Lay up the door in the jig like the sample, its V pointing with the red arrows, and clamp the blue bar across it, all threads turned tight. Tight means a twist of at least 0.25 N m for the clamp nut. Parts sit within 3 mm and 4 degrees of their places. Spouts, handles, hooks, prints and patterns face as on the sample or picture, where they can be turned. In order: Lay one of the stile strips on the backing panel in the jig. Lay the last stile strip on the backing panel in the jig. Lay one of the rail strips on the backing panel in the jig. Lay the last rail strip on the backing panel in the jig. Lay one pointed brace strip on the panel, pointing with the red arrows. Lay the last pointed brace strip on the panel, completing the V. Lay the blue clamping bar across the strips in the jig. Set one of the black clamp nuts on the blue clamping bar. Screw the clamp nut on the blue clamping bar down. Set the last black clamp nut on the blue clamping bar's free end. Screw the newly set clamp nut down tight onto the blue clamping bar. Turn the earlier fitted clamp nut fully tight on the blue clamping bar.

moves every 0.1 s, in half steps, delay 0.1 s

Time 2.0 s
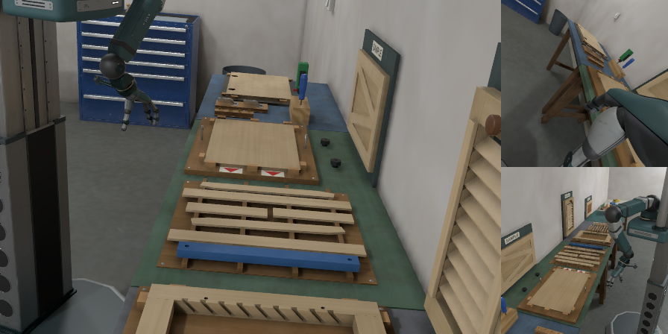C522 R422645682499600500564500577096t515488623i521606624m504606625e436516693

hold
R504496506
R512488513
R525476529
R540462544
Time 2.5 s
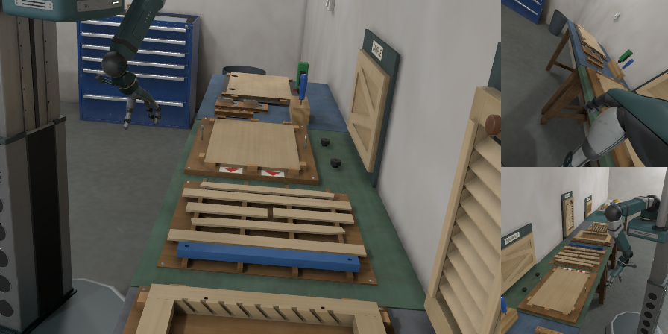C522 R424643685499600500564500577096t515488623i521606624m504606625e436514693

R549448554
R552438558
R552432558500502500500
R551426555
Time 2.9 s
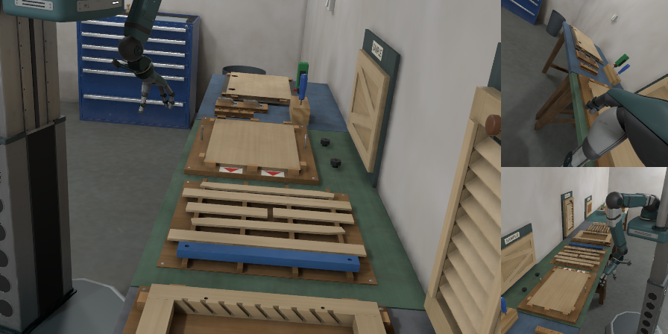C522 R435631697500600500564500577096t515488623i521606624m504606625e436497692

R548422552
R543418548
R541414542
R539410537
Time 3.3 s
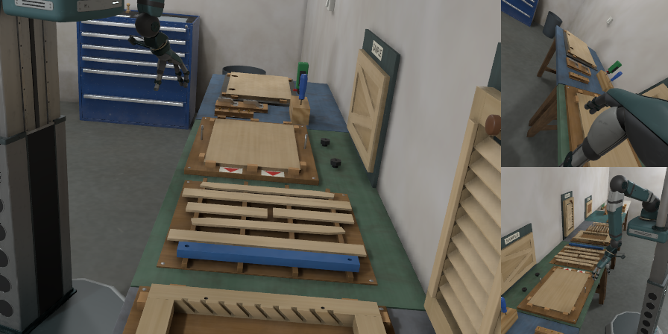C522 R445614708500600500565500576096t515488623i521606624m504606625e432475687

R534408533
R529406529500502500500
R525402523
R522400520
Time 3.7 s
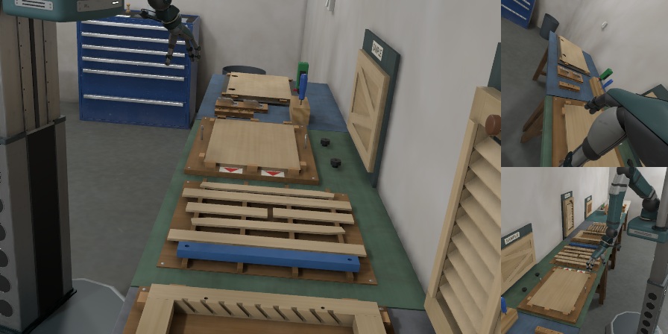C522 R452593715500600500565500576096t515488623i521606624m504606625e426457678

R518402514
R513408510
R509426506
R506450502
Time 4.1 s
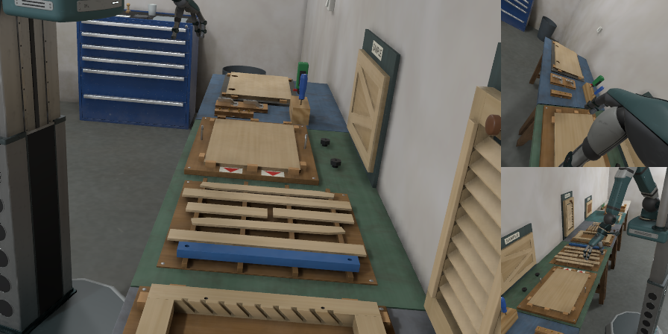C522 R456573718500600500566500576096t515488623i521606624m504606625e416442666

R504474501
R502490501
hold
hold
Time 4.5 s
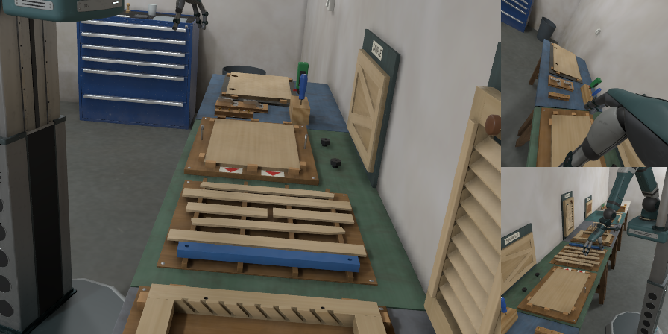C522 R456567718500600500566500575096t515488623i521606624m504606625e412438662

hold
Rm500498500
Ri498500500m500481499
Ri496500500m500456485
Ri495500500m501444462
Rm502458456
Ri498500500m502481468
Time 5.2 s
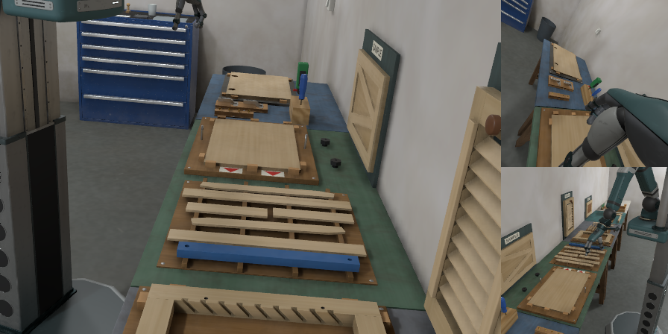C522 R456568718500600500566500575081t515488623i518606624m504562610e413438662

hold
Rm501498493
Rm500500495
R500502500
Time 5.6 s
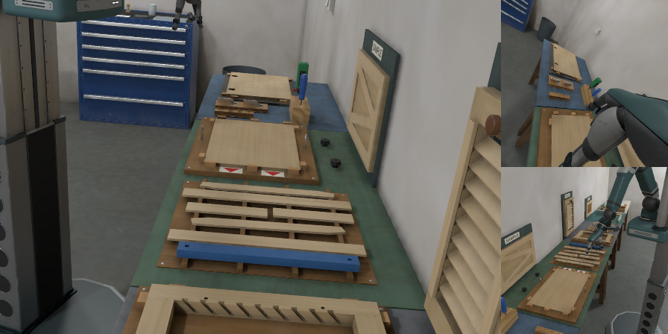C522 R456568718500600500566500575071t515488623i516605624m506543578e413438662

R500510500e500510500
R500518500e498520499
R501528498e499528497
R501536498e500536500
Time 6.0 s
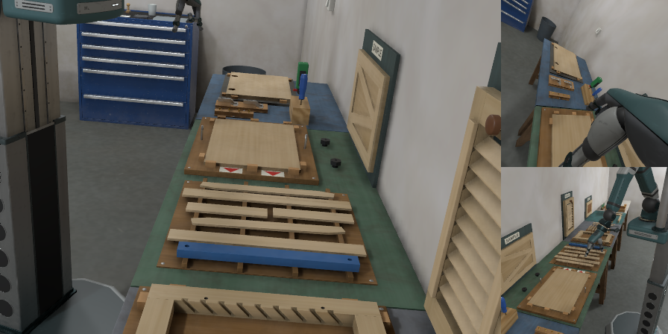C522 R456570718500600500566500576072t515488623i516605624m506544574e413440662

R500544500e501542503
R500550500e504546506
R500548500e505546504
R500546500e503544503
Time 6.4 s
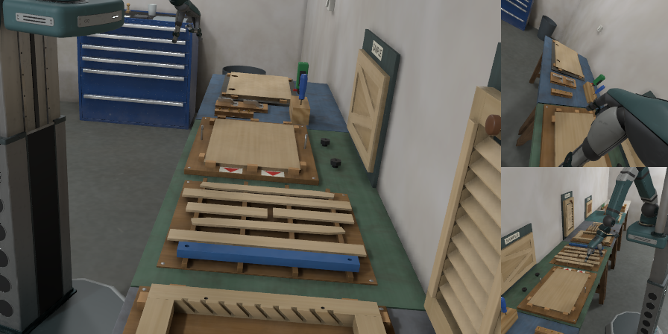C522 R456579718500600500566500575072t515488623i516605624m506544574e413449663

R500542500e502542501
R500538500e499538497
R501538498e499540497
R499542497e500542500
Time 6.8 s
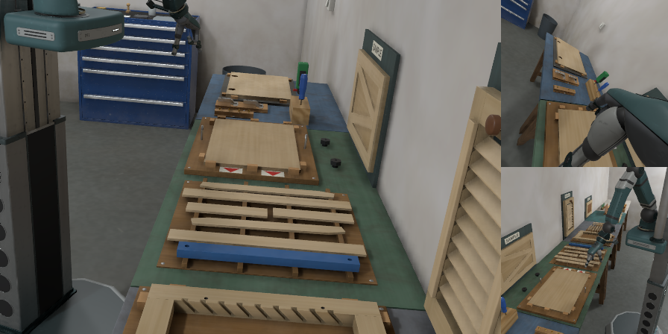C522 R456589718500600500566500575072t515488623i516605624m506544574e414458663

R498540499e498540499
R500540500e500540500
R500538500e500540500
R500538500e498540499
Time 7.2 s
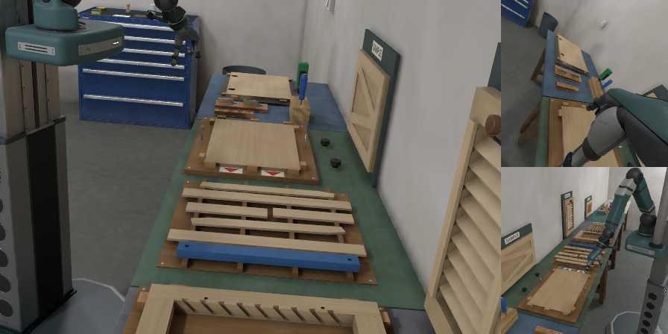C522 R456598718500600500566500575072t515488623i516605624m506544574e414467663

R500540500e500540500
R500540500e500540500
R500540500e500540500
R501540498e500540500
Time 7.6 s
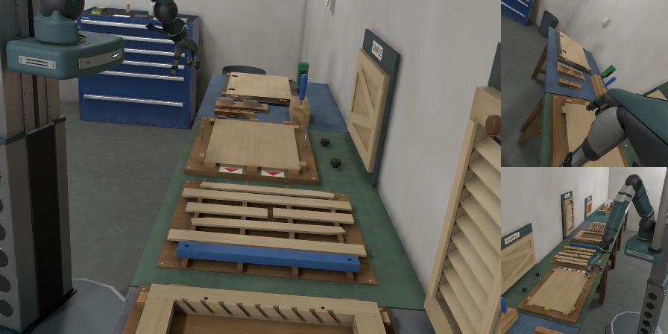C522 R456607718500600500566500576072t515488623i516605624m506544574e414476663

R501540498e500540500
R500540500e500540500
R500540500e500540500
R500538500e499538497
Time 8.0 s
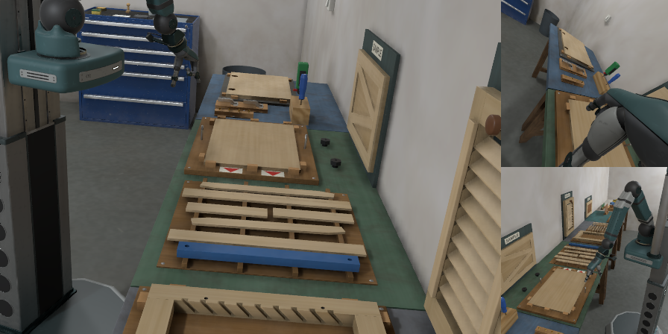C522 R456616718500600500566500575072t515488623i516605624m506544574e414485663

R500538500e499540497
R500542500e500542500
R500540500e500542500
R501534498e495536496
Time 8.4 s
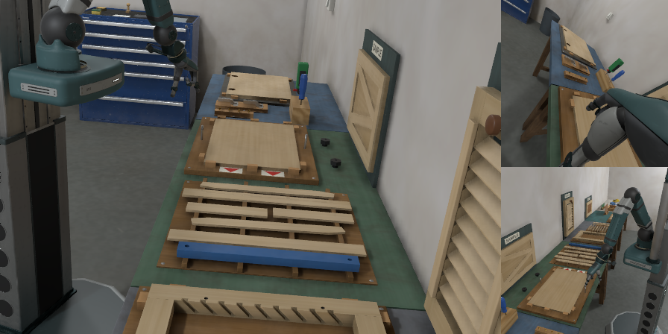C522 R456625718500600500566500575072t515488623i516605624m506544574e413494663

R499524497e493530491
R498516499e496520494
hold
hold
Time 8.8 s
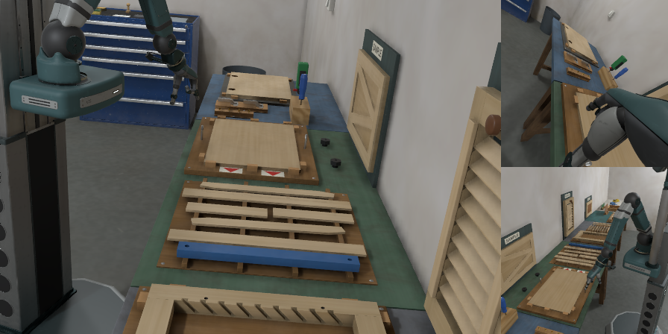C522 R456630718500600500566500575072t515488623i516605624m506544574e412501662

hold
hold
B501500501
B505500507
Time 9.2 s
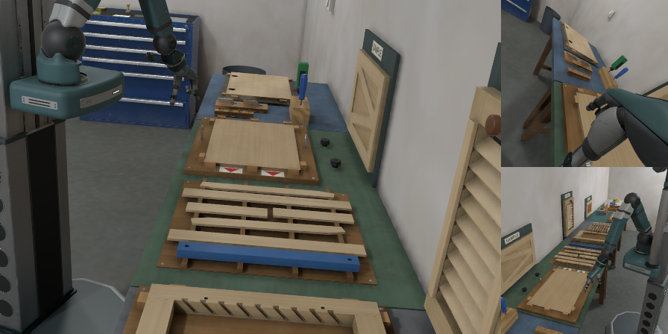C522 R456631718500600500566500576072t515488623i516605624m506544574e412501662

B514500519
B525501533
B534501545
R502502501 B542502554
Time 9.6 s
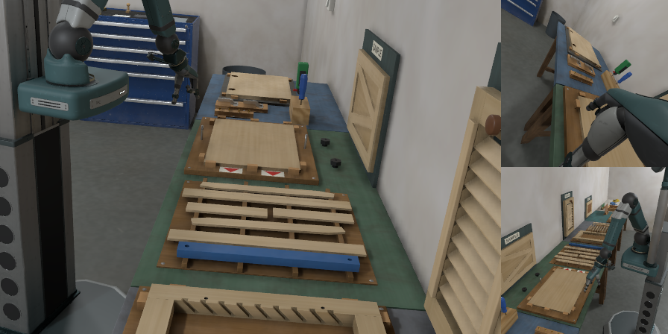C522 R457630722500600500560500580072t515488623i516605624m506544574e416501662

B548503563
B553503570
R500500500 B556504572
B557504574
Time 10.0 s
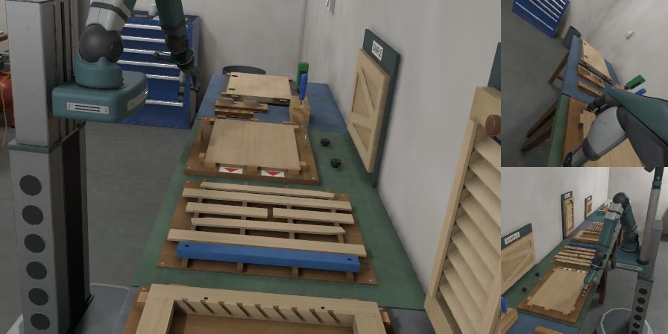C522 R459631733500600500543500590072t515488623i516605624m506544574e430501666

B556504572
B553503568
B548503562
B542503555
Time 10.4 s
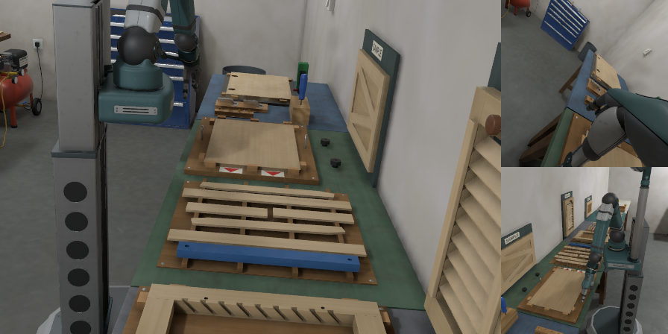C522 R458631745500600500523500597072t515488623i516605624m506544574e444501674

B534502543
B524501530
B514501517
R498500499
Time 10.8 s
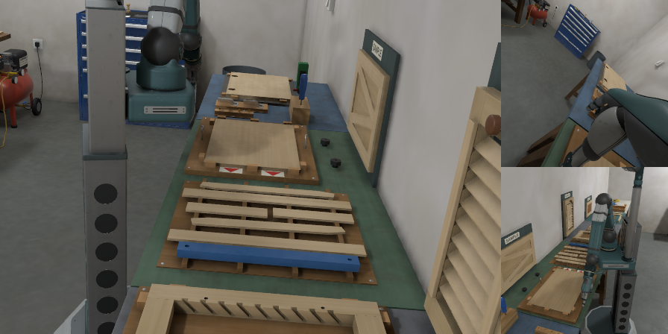C522 R457631752500600500511500599072t515488623i516605624m506544574e453501680

R501500498
hold
hold
hold
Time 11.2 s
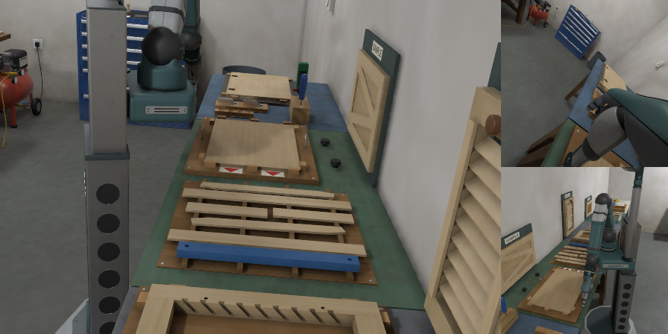C522 R457631752500600500510500599072t515488623i516605624m506544574e453501681

R507500488502504501500t500508501i499493501 B500500500
R519500473501510503500t500512501i499489501
R537500457502518505500t500513501i500487501
R554500446503526508500t500512500i500487500
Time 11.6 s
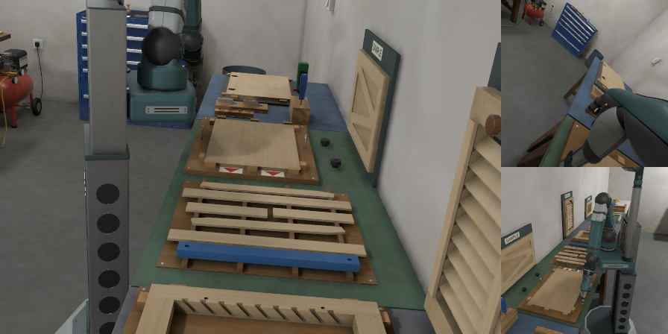C522 R460631748499600501516499599058t515497624i515596625m506544574e454500679

R569500446505532509500t500513500i500487500
R579502454505534509500t500505500i500496500
R586502468506536507500t500517499i501484499m500500498
R595500478504536506500t500504500i500495500m500500499
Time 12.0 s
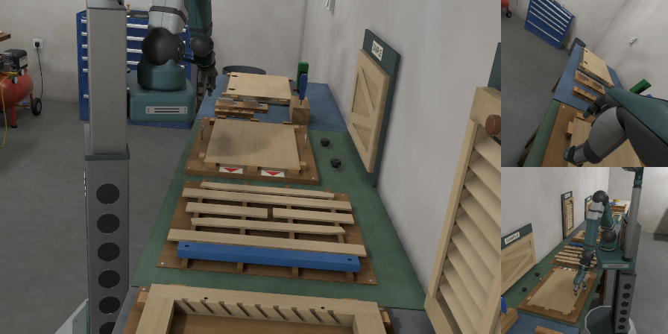C522 R474631738493600506539497592040t515509624i515584625m506544574e460498675

R605500486504534506500t501518498i502482498m500500498
R611500491505534504500t500497500i500505500m500500501
R613502492504532501500
R614502490504530501500
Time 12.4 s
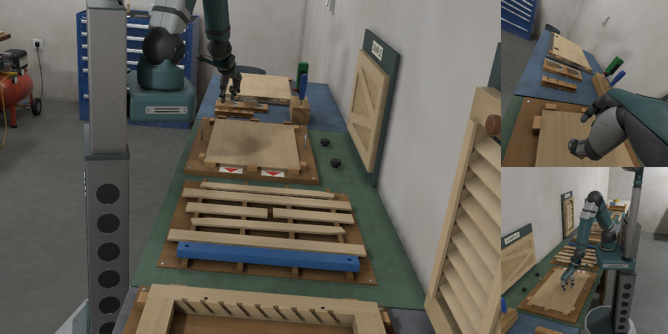C522 R496631736491599512562497578025t516519624i516574625m506544573e468499674

R615500488504530501500
R613500483504528501500
R612500478504528501500
R610500473502526501500
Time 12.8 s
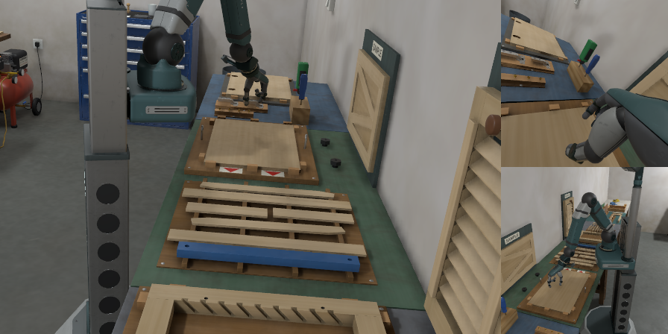C522 R519631733492598516578496563034t515513624i516581625m506544574e478502673

R609500466502526501500
R607500459502526501500
R605500454503526499500
R601500448503524499500
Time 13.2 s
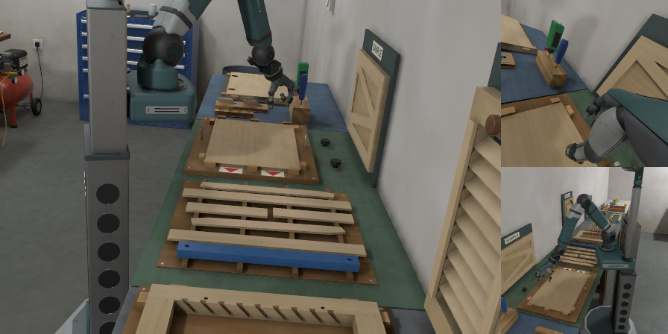C522 R542631727494598519589496546034t515513624i516581625m506544574e487505670

R595500441503524499500
R591500435503524499500
R587500429502524501500
R581500423502524501500
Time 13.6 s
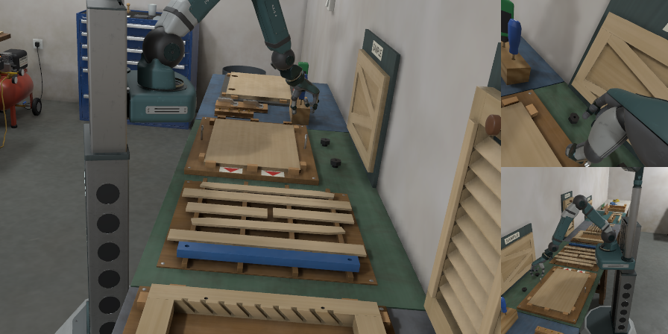C522 R562631715498597522595496529034t515513624i516581625m506544574e495508666

R575500416503524499500
R570500412503524499500
R562500406503524499500
R554500403503524499500
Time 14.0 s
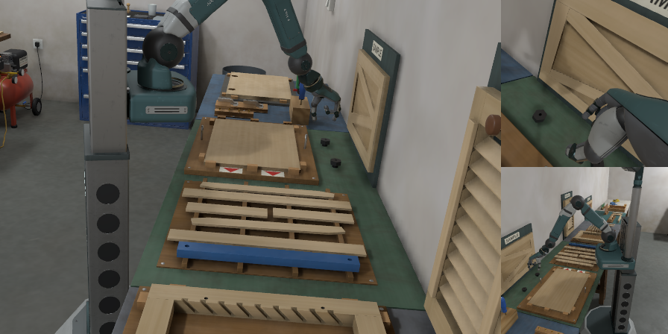C522 R578631697502597524599496511034t515513624i516581625m506544574e502510658

R547500398502524501500
R542500396500524500500
R533500392501522498500
R524500391501524498500
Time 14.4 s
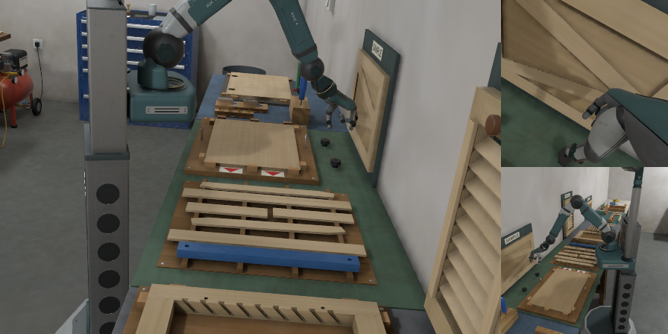C522 R588631676506597525600496493034t515513624i516581625m506544574e506511650

R516500390503524499500
R508500389503524499500
R500500388502524501500
R492500387502524501500
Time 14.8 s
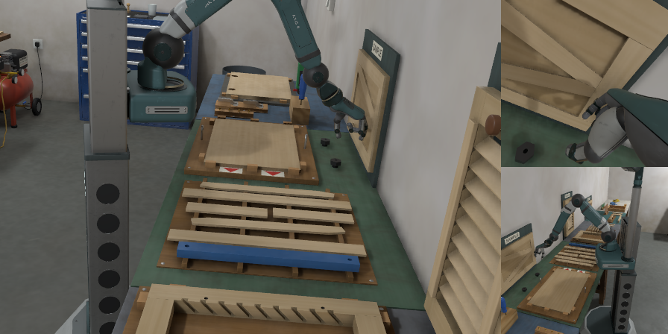C522 R591631653511596526597495475034t515513624i516581625m506544574e507510640

R482502389501524498500
R475502391501524498500
R468500392503524499500
R463500394503526499500
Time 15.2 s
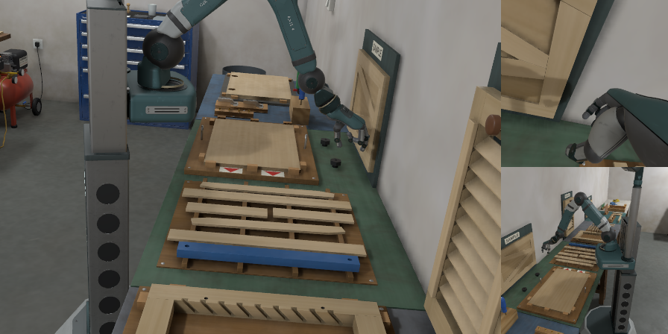C522 R587631630516595525590495458034t515513624i516581625m506544574e505509631

R454500400503524499500
R446500403503524499500
R439500404503526499500
R436502407503526499500
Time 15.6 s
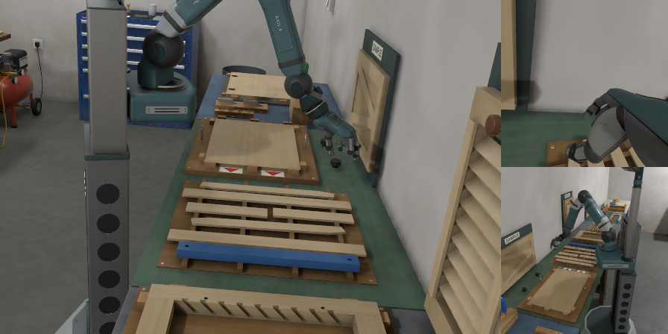C522 R577631609522595523581496441034t515513624i516581625m506544574e501506622

R430502411501526498500
R426500416501526498500
R422500421503528499500
R419502424503530497500
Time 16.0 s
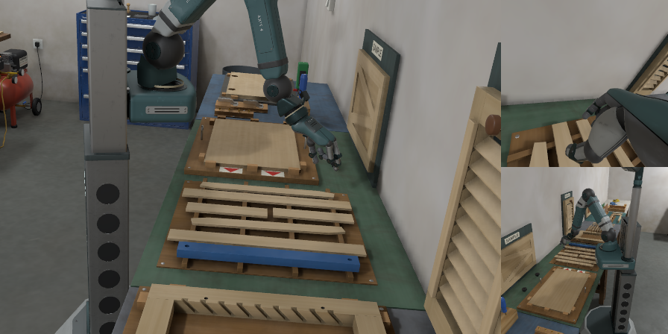C522 R562631591528594520567496426034t515513624i516581625m506544574e495504614

R415502427503530497500
R413500426503532497500
R415500427504534495500
R417502428502534494500
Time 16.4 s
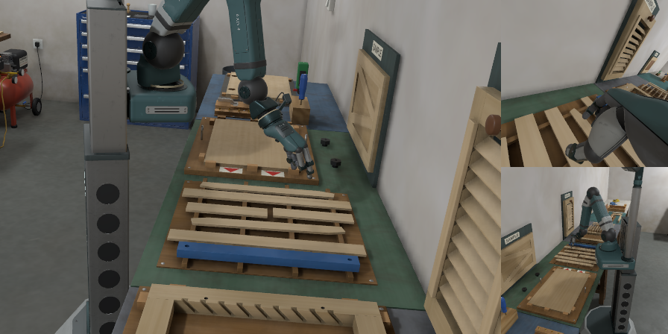C522 R544631575535592515547497412034t515513624i516581625m506544574e488502608

R424502426503534493500
R434502422503536493500
R449502413506536491500
R463502405504534489500
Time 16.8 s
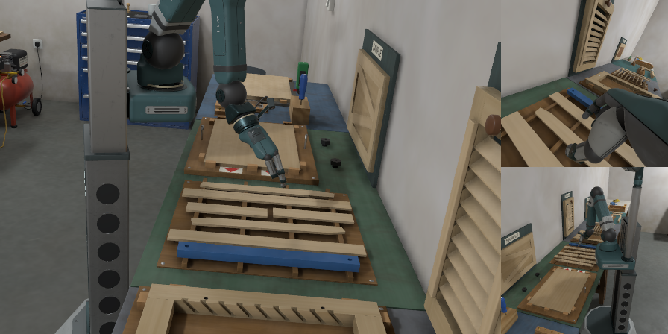C522 R530631559544589508523497403034t515513624i516581625m506544574e482502600

R479504403504530489500
R489502405504526491500
R495500427501518492500
R498500456500510496500
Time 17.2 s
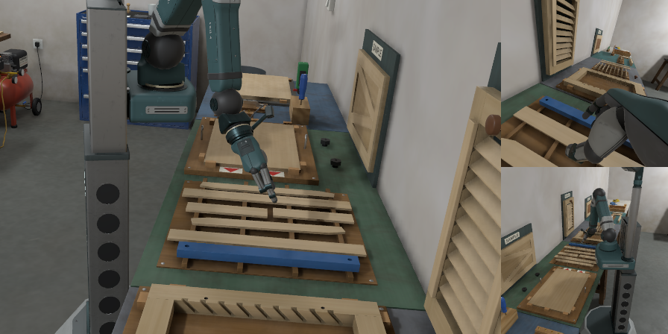C522 R527632539552586501501500400034t515513624i516581625m506544574e479505592

R498500478
R497500492500502500500
hold
R500500500
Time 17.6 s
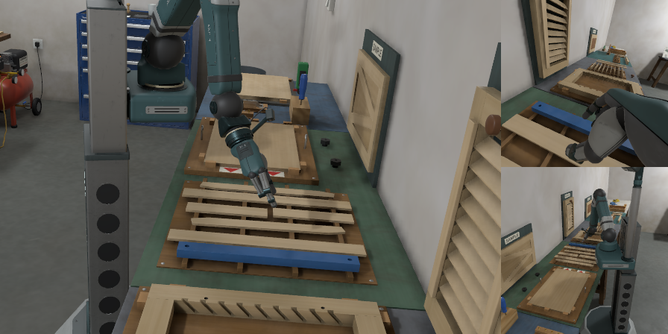C522 R527632535553585499498500400034t515513624i516581625m506544574e479506590

R500502500
R497510497
R494520493499500502500
R491538490499500504500
R487556488500500504500
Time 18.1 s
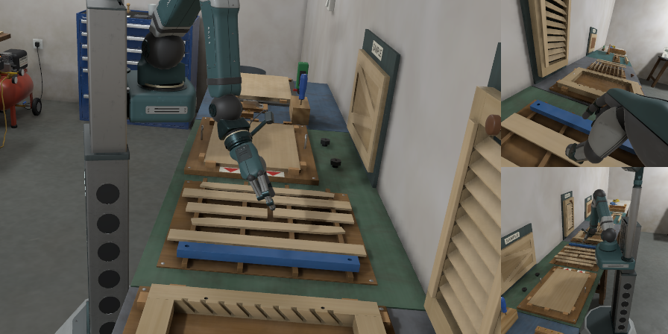C522 R526634534552585499498500400034t515513624i516581625m506544574e480508588

R491566490500500504500
R496564494
R496548499
R497528501
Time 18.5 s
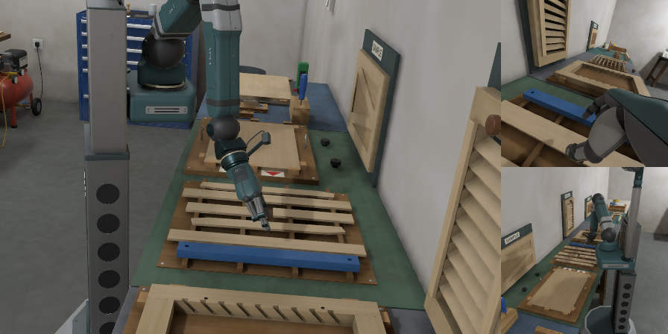C522 R525647532550587499499500400034t515513624i516581625m506544574e484518579

R498512499
hold
R500500500
hold
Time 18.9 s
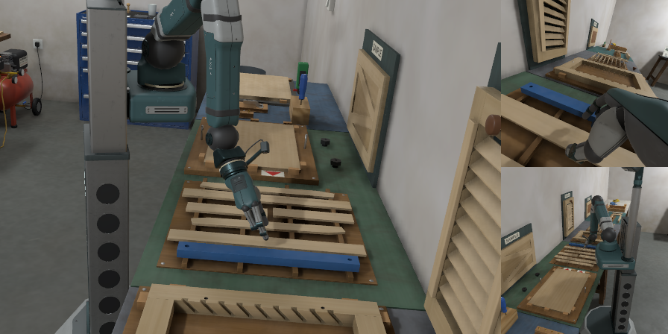C522 R524651532550587499498500400034t515513624i516581625m506544574e485521577

R500502500
R500510500
R500518500
R500528500
R500536500
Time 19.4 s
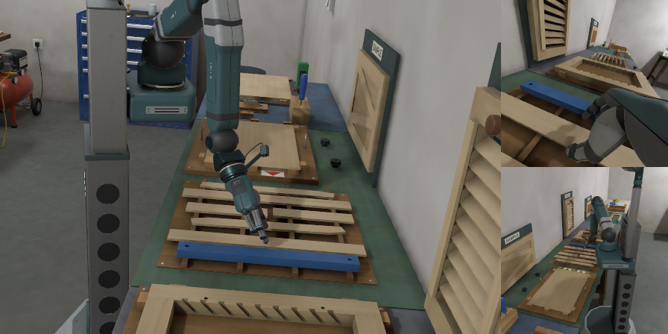C522 R524654532550587499498500400034t515513624i516581625m506544574e486523576

R500532500
R500520500
R499510502
hold
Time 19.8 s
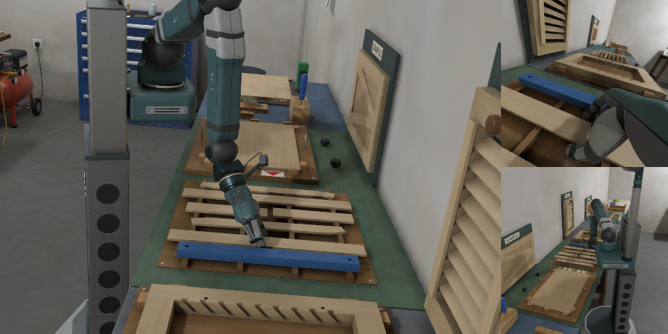C522 R524660532550587499498500400034t515513624i516581625m506544574e488529573

hold
Rt500506500i500494500
Ri500489500
hold
Rt500504500i500501500
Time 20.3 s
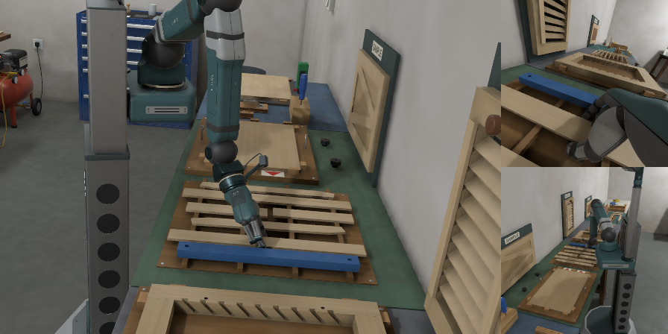C522 R524660532550587499498500400028t515517624i516576625m506544574e488529572

Ri500499500
Rt500508499i500494499m500500497
Rt501511498i501488498
Rm500500497
Rt500511498i501487498m500500497
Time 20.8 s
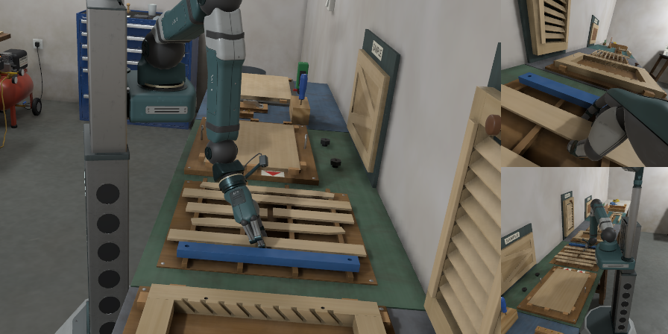C522 R524660532550587499498500400025t515519624i515574625m506544571e488529572

Rm500500497
Rm500500497
R500498500m500500497
R500486500
R500472500t501512498m500500497
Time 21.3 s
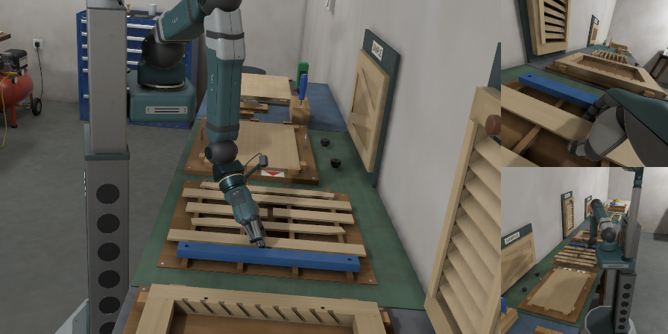C522 R524660532550587499498500400025t515519624i515574625m506544568e488529572

R500448500
R500426500m500500497
R499416502
R500418500
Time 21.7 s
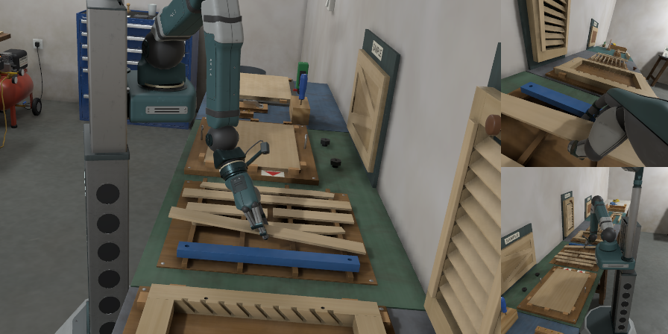C522 R524650532550587499498500400025t515519624i515574625m506544564e485520578

R500436500
R502460501m500501499
R502480501
hold
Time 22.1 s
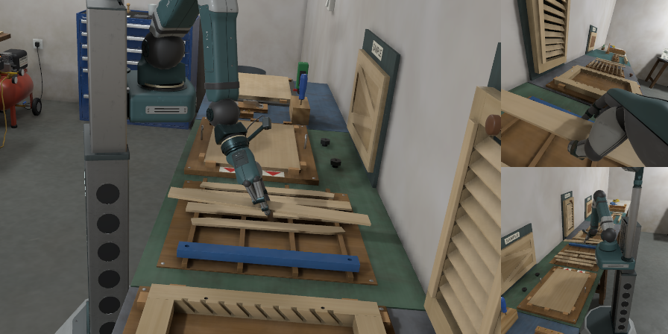C522 R524636532550587499498500400025t515519624i515574625m506544563e479509586

hold
hold
B499500502
B498500507
